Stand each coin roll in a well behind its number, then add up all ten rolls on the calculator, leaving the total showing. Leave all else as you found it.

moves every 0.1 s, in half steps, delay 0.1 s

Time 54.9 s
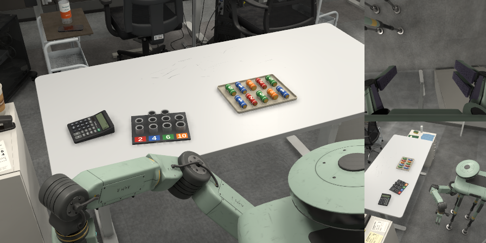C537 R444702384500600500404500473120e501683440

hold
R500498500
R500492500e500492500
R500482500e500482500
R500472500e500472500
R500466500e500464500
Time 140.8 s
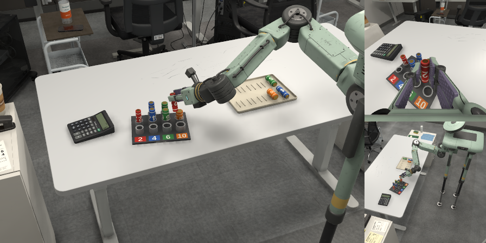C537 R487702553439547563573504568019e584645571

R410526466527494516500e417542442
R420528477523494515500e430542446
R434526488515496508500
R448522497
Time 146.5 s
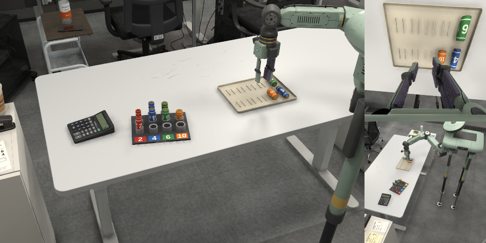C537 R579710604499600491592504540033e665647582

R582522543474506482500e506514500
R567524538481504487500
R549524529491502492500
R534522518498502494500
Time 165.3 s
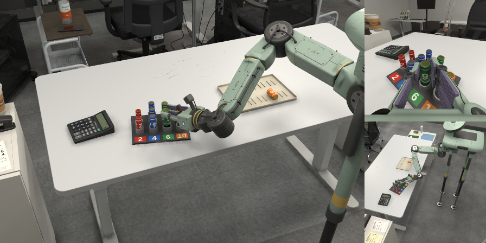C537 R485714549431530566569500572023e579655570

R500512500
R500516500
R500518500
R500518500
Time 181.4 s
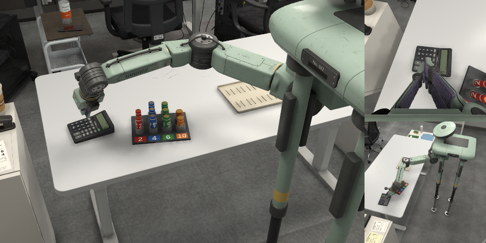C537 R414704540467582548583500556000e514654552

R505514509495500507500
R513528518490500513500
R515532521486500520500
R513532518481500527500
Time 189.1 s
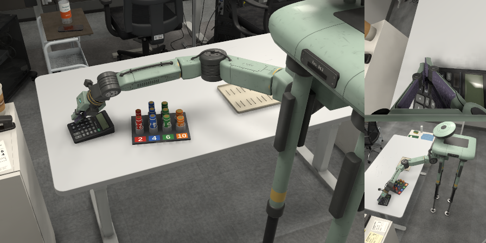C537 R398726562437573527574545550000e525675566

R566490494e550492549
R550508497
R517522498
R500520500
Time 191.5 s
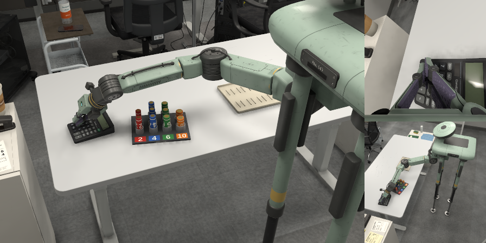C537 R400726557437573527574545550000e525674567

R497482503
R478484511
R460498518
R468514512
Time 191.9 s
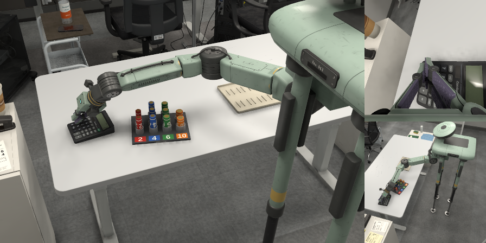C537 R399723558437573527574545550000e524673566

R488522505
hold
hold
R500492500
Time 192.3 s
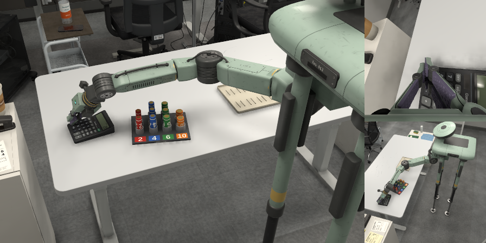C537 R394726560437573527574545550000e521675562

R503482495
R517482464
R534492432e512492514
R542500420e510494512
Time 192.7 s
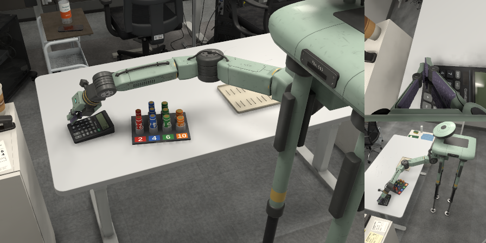C537 R397724555437573527574546550000e523673564

R540504421e505498506
R524514451e499506498
R508522482e497506497
R502518499e499504498
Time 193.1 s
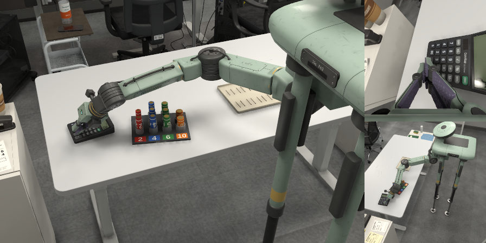C537 R404724542437573527574546550000e523674565

R500504500e499506498
R500492500e500500500
R500482500e503490503
R498482501
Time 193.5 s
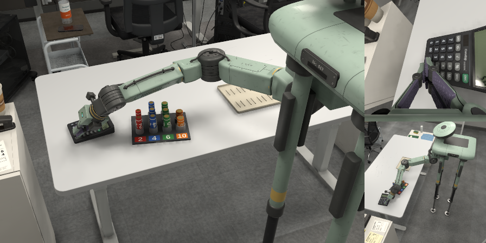C537 R404726542437573527574545550000e523674565

hold
R500500500
hold
R502494499
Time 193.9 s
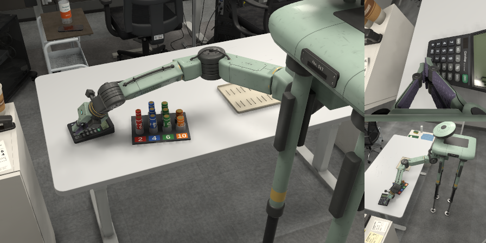C537 R404724542437573527574545550000e523673565

R502466499499500496500
R503434497501498492540
R505420493502498480540
R509420489501496467540
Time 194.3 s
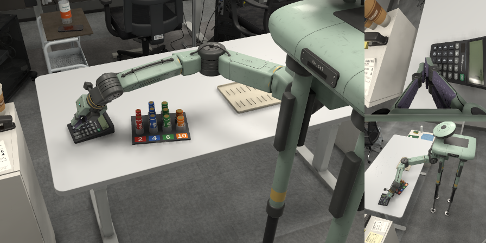C537 R404714541440576527575542551002e523669565

R513420481503494461540
R517424477503496461540
R519426473503496461540
R521432472503496463540e465442422
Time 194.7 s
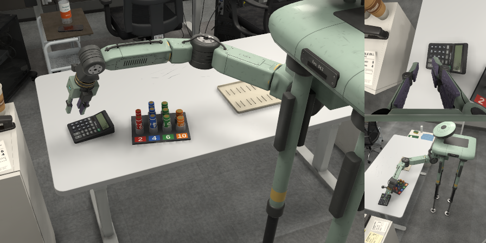C537 R408697537463589526582518554035e515656555

R521440472504496471540
R519448473502498477540
R514464480501498486540
R510478487500500494540
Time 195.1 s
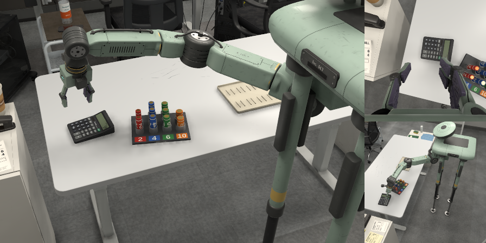C537 R412685532481594527583501556071e509646540

R505488493502500499540
R502496499500500500536
hold
hold
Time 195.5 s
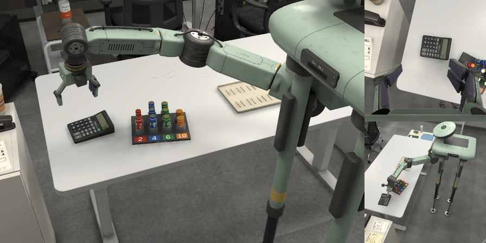C537 R413683530482595527583500556106e509644538

hold
hold
hold
hold
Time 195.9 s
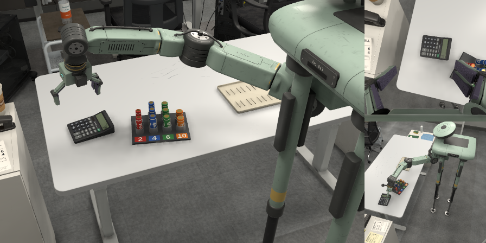C537 R413683530482595527583500556120e509645538

hold
hold
hold
hold
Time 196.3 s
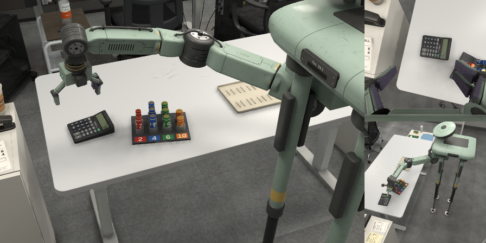C537 R413683530482595527583500556120e509645538

hold
hold
hold
hold
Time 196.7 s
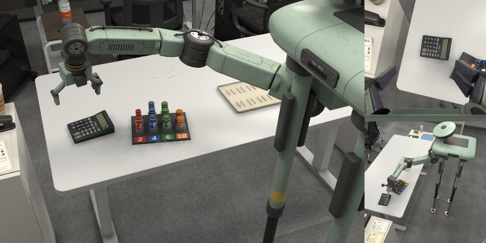C537 R413683530482595527583500556120e509645538

done
